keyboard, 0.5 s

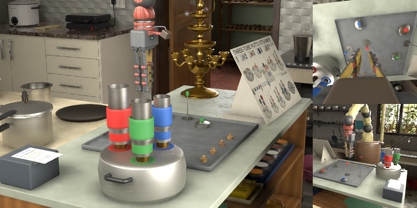R -38 377 1626, 1 100 0, 51 0 86, 26. Base. Camera 571, 0 26 96, 100 1 0

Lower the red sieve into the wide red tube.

> d2 f23 w11
